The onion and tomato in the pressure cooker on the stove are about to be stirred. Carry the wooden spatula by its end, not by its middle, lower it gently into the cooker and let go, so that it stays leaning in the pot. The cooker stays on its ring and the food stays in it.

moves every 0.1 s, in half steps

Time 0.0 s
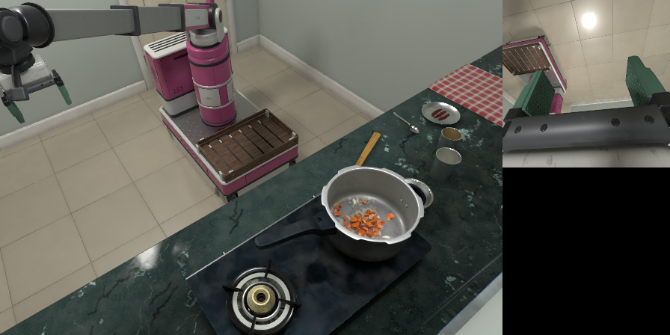C548 R377625411500600500418500443094e381585433

R503496501500500500496
R521504506497500499500
R548514514495500497496
R576526522492500496500
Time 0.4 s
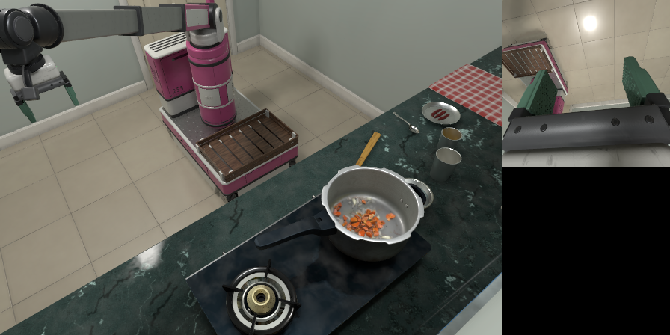C548 R384627412502600498418500443086e385587435

R594534527490500495496
R604538530489502493500
R608538531489502493496
R606538532489502493500
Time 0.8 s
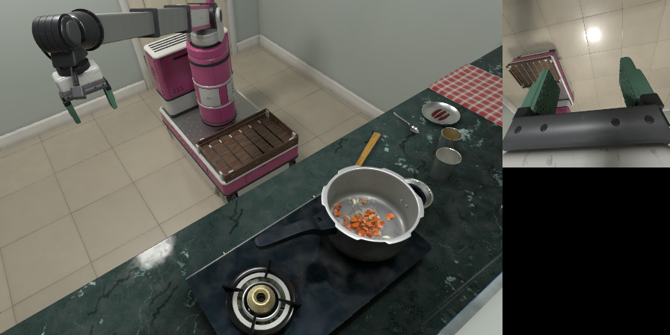C548 R404635418506599490417500444078e401595445

R608538531489504493500
R608536531490506495500
R608534531492506494500
R608534531492506494500
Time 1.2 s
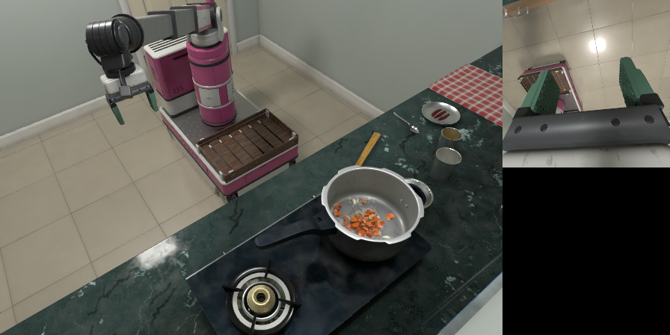C548 R426643425510598484415500448078e420603455

R606534532492508494500
R609534533492510496500
R606534532495510497500
R606534532495510497500
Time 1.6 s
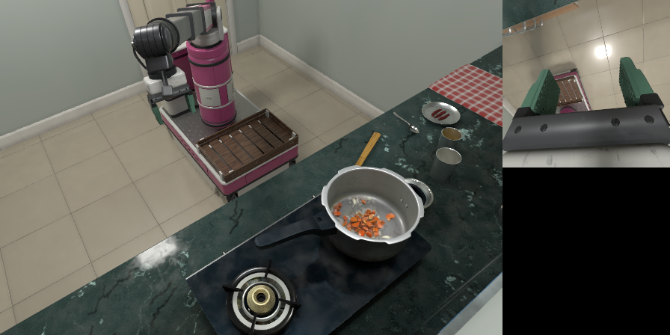C548 R448651431511597478411500454078e439611464

R606534532495512497500
R607534534497514497500
R607532534497514499500
R607530534497516499500
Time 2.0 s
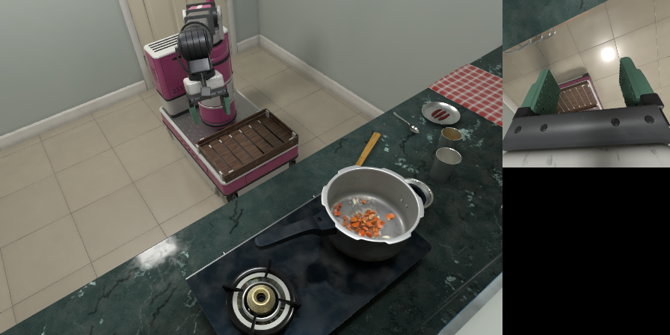C548 R470658438510596475407500463078e459619473

R607530534497516499500
R606532532499516498500
R606532532500516500500
R606530532500518500500
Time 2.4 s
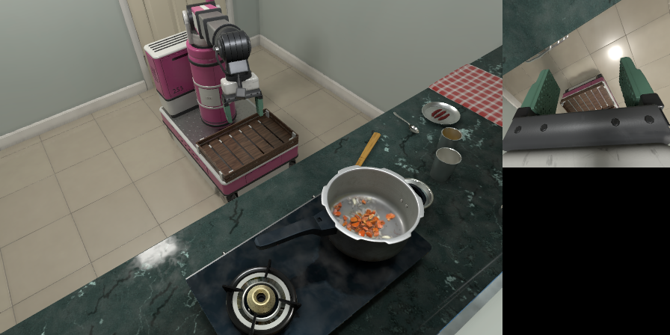C548 R492665445507596473403500474078e480625480

R607528534500518500500
R607528534500516500500
R609528533500516500500
R607528534499518498500
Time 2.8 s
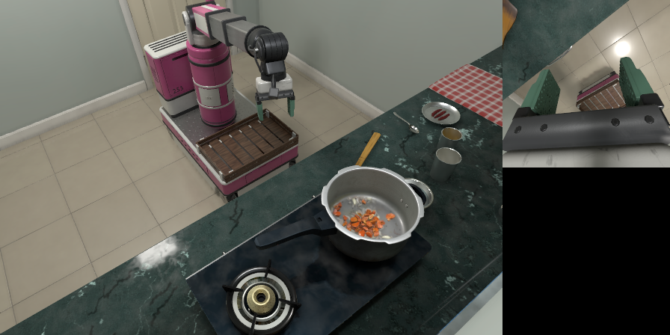C548 R514671452503596472401499487078e501631487

R607528534499518498500
R607530534500518500500
R607530534502518499500
R607530534502520499500
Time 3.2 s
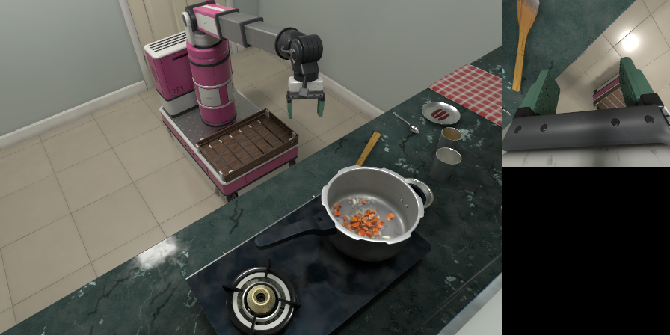C548 R536678459500596473400500500078e523637493

R604530532500520500500
R604532532500520500500
R604532532499522498500
R604534532499524498500
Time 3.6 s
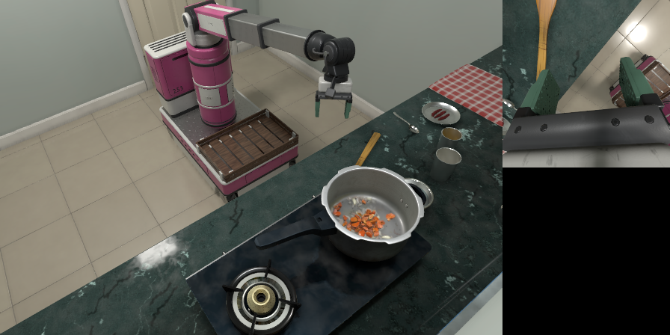C548 R558685466495596473401500516078e544643499

R604536532500526500500
R604540532500526500500
R602540533500528500500
R601544534500530500500
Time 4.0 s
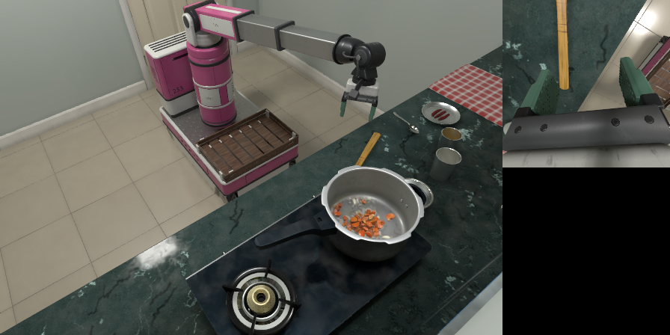C548 R579693473490596474406500535078e566650504

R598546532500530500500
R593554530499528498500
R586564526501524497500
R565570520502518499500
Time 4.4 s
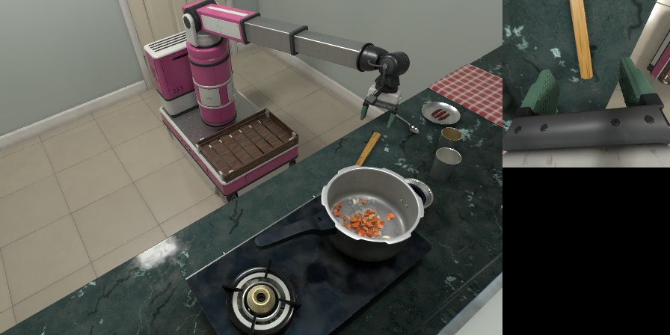C548 R598706479485596477415500553078e586661508

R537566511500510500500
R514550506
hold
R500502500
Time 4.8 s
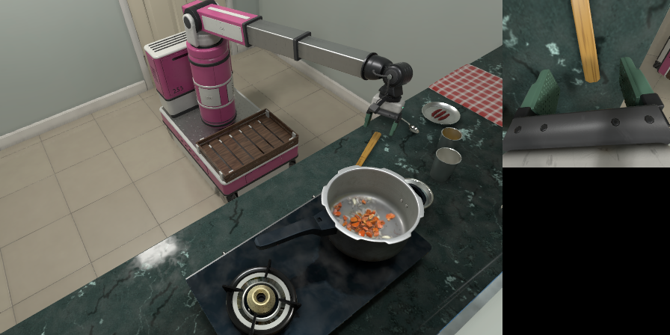C548 R601714480484596477416500555078e592670509

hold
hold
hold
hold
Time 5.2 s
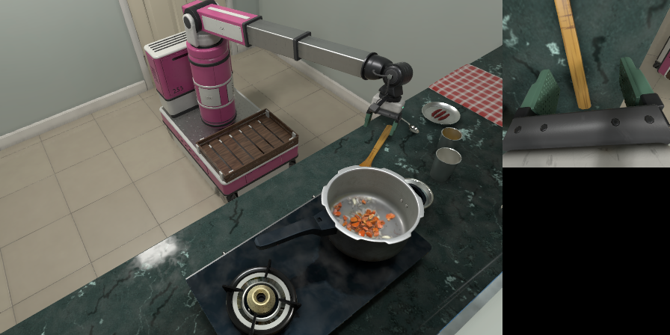C548 R601714480485596477416500555078e591670509

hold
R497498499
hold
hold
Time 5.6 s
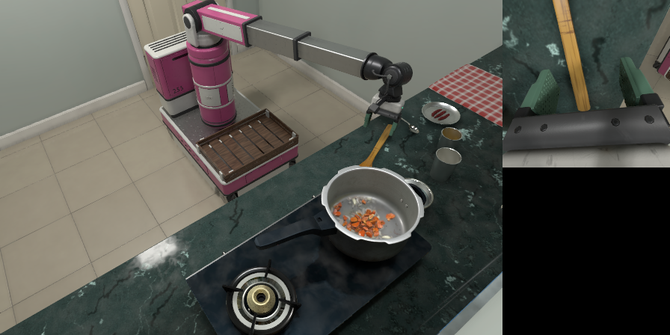C548 R601714480485596477416500555078e591670509

R503498501500502500500
R519498513498502501500
R538498528497502503500
R547504536495500504500
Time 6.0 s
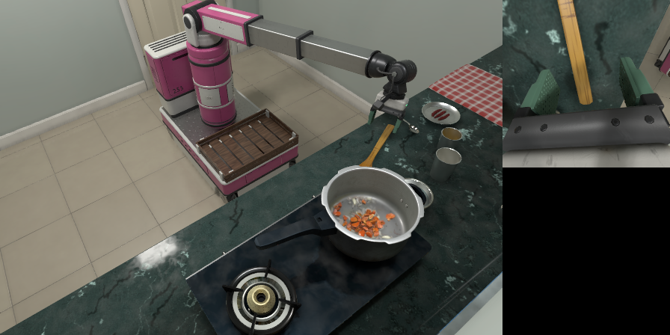C548 R606714484483595475417500556078e595670512

R547510536495502504500
R539520532494502502500
R531528524
R519532513498500501500
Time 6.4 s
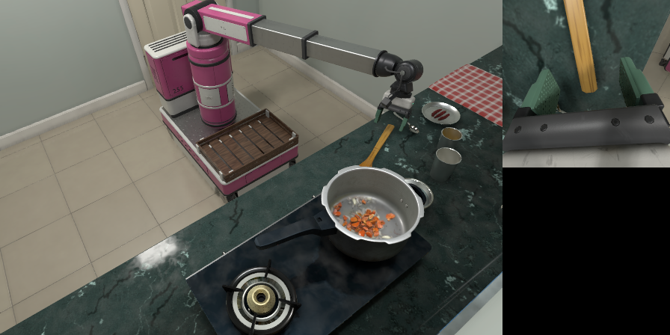C548 R613719490482594473418500557078e603674519

R511530507
R503524501
R500518500
R499510498
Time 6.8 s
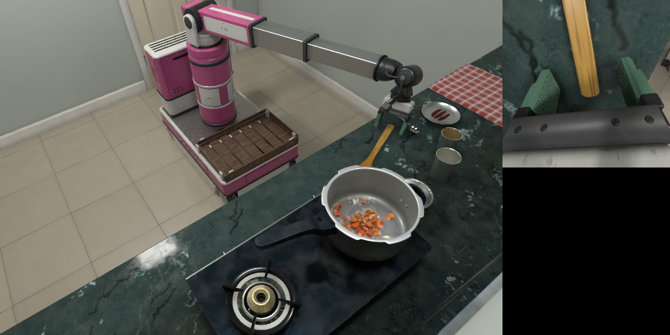C548 R614724490481594472418500557078e605679520

hold
hold
R498498501500500500460
R498498501500500500460
R500498500500500500460
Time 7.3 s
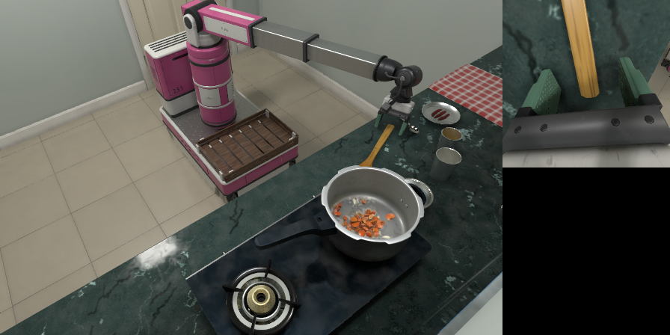C548 R614724490481594472418500557060e605680521

R499498498500500500460
R497498499500500500462
hold
R500498500
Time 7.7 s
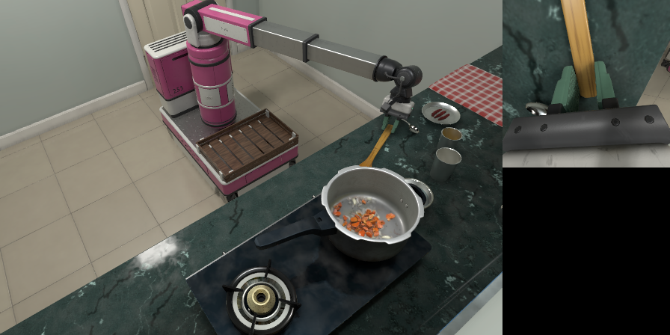C548 R614724490481594472418500557023e605680520

hold
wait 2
R500474500
R499448498
R497418499
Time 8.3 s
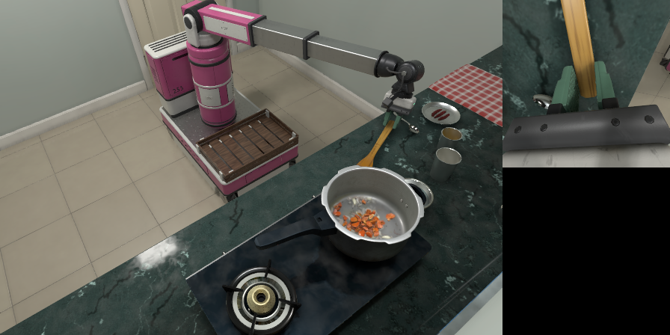C548 R614718490481594472418500557023e605676520

R497400497
R494384494500498500500
R490384487501496502500
R482384476501492502500
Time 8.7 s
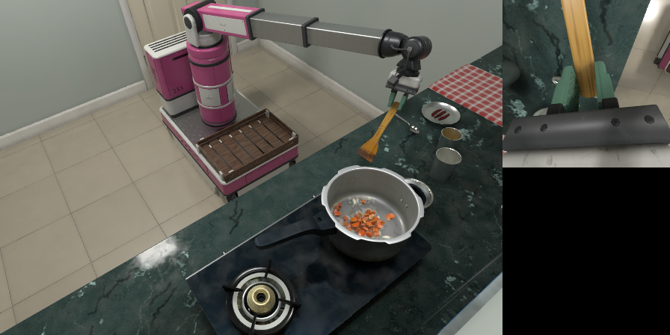C548 R613695488482594472416500555023e604656519

R476388470500488500500
R470392463500484500500
R465396456500482500500
R459400448500480500500
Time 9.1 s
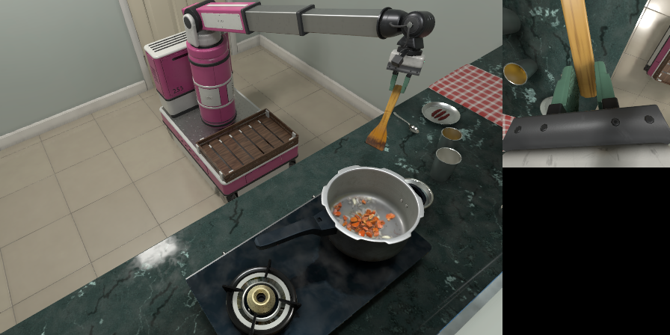C548 R606673480485595471411500545023e598635513

R455406443500480500500
R451414436500480500500
R448422428502480499500
R444432421504480499500
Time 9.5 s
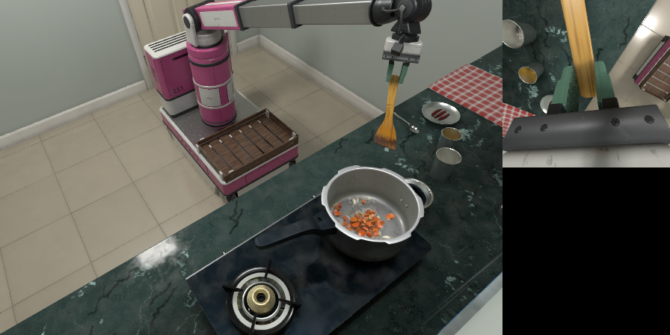C548 R596656467490595470405500531023e587619501

R441442418508480498500
R438450415510482497500
R437458413512484498500
R437466411514484498500
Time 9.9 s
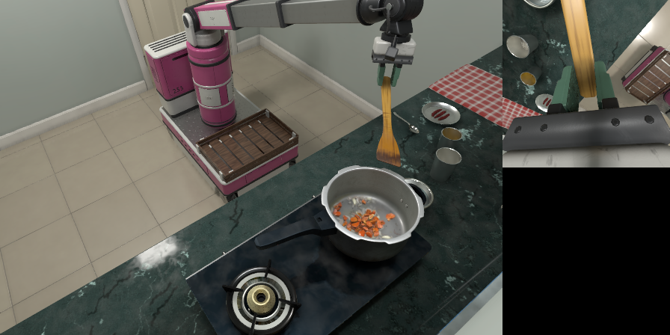C548 R584646449496597477402500518023e574608482

R436470409514486498500
R437476406514490498500
R440482410513494500500
R448490420513496500500
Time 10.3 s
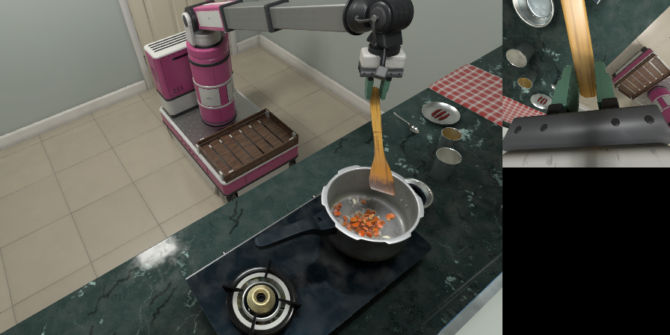C548 R571642430498599487401500511023e561602459

R459494437510498499500
R479496465
R492498488
hold
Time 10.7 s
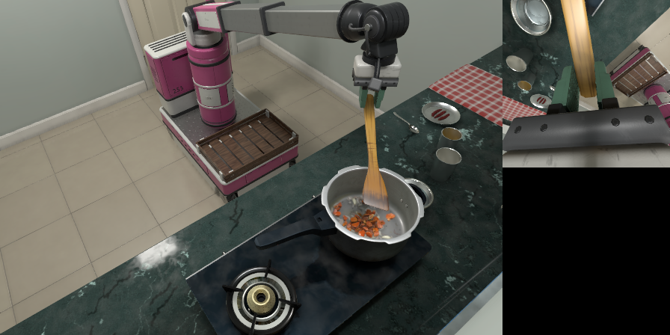C548 R567642424499600490401500511023e556601449

hold
hold
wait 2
R503498503
hold
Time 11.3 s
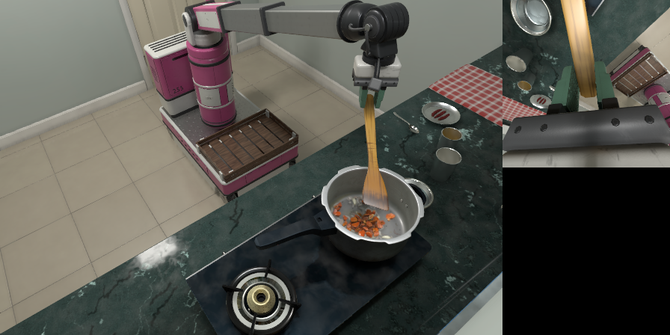C548 R567642424499599490401500511023e556601449

R503498501
hold
hold
R497508478509502495500
R495520456518504490500
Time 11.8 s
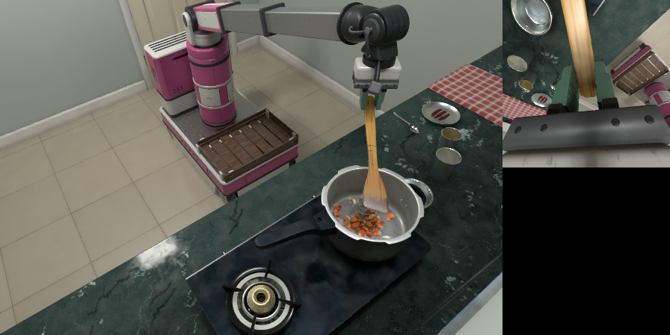C548 R567643421501600494401501512023e556602447

R492526442521504487500
R494524447519504488500
R493522452517504488500
R496522459518504490500
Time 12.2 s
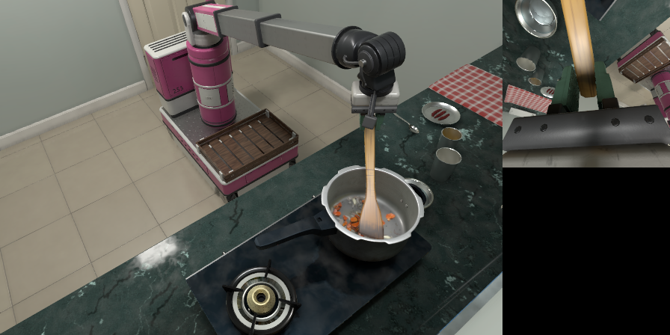C548 R566649411509599508401508515023e551607430

R497522470516502491500
R497520478512502492500
R498518486507502496500
R500518494503502497500
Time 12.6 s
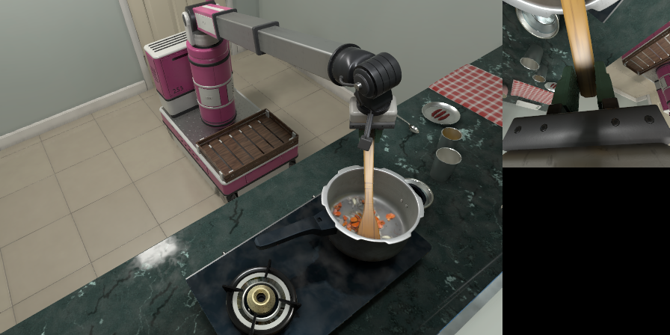C548 R565653406514598516402511517023e548612421

R499516498502500499500
R500512500
R502506499500500500500
hold
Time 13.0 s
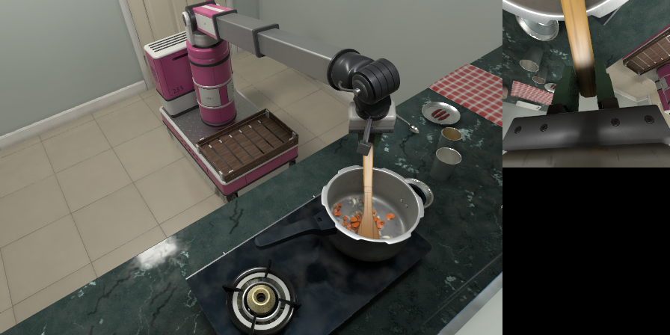C548 R565656406514598516402511518023e548614420

R501500502
hold
hold
R500498500
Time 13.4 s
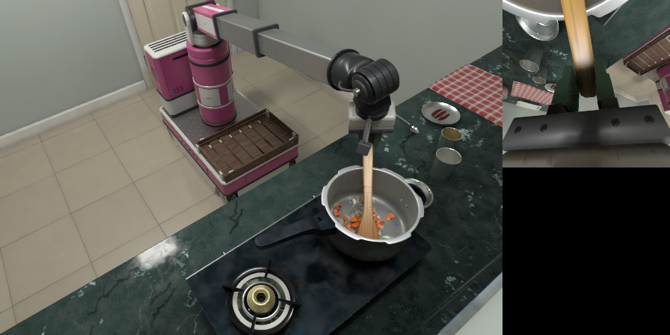C548 R565656406514598516402511518023e548615420

hold
R497498499502500499500
hold
hold
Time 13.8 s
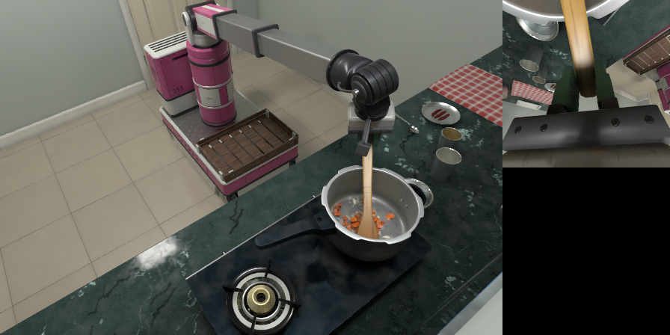C548 R565656406515598516402512518023e548615420

hold
hold
hold
hold
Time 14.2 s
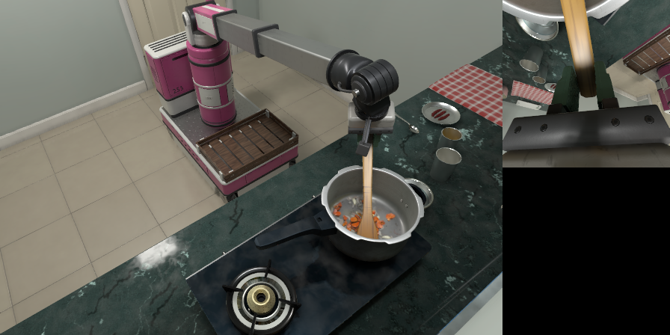C548 R565656406515598516402512518023e548615420

hold
R501498502500500500529
hold
hold
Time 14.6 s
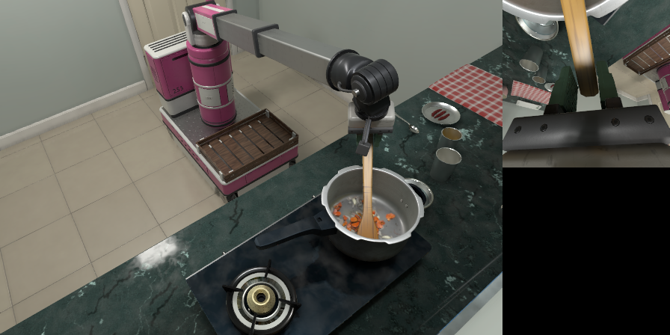C548 R565656406515598516402512518044e548615420

hold
hold
hold
R500492500
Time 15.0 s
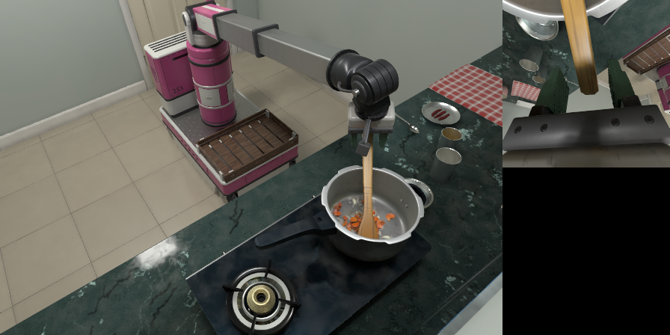C548 R565656406515598516402512518052e548615420

R502466506498500501500
R503438516496500501500
R507418536492500502500
R509412556490500501500
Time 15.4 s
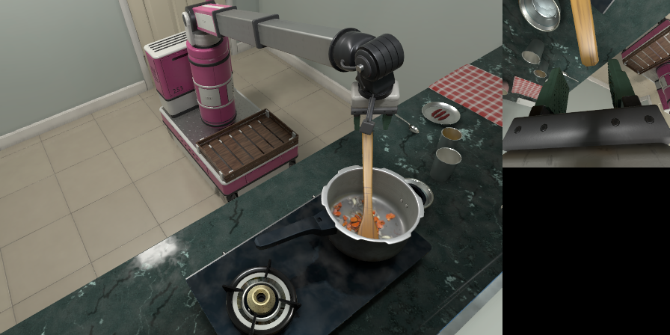C548 R566643411513598513402511517052e549605424

R512416574488500502500
R511428582486500502500
R514452584486500502500
R513470576490500501500
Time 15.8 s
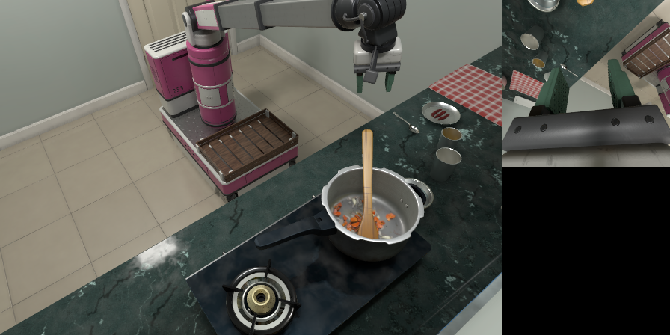C548 R569631428512599503402512516052e551591444

R507488544494500502500
hold
R500498500
hold
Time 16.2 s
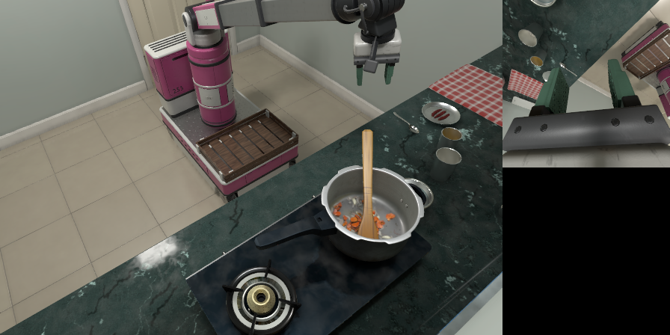C548 R569630431512599502402511516052e552590451

hold
hold
R500498500
hold
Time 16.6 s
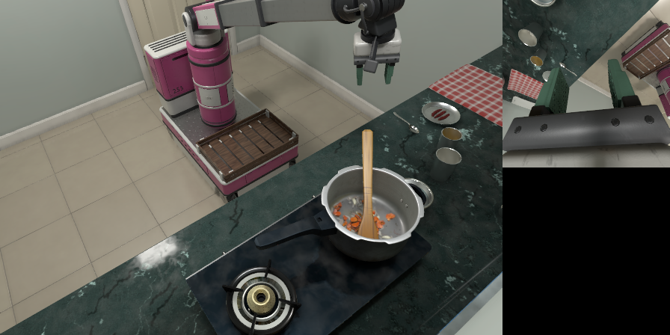C548 R569630431512599502402511516052e552590451

hold
hold
hold
hold
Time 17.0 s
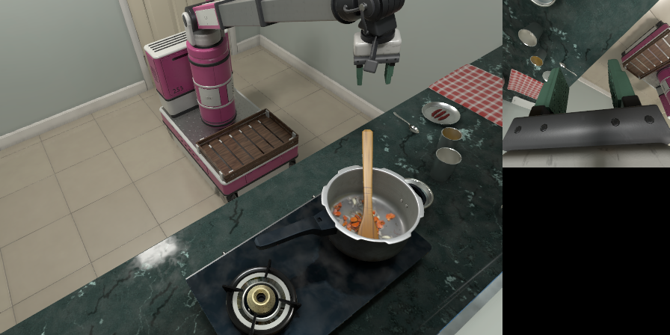C548 R569630431512599502402511516052e552590451

done
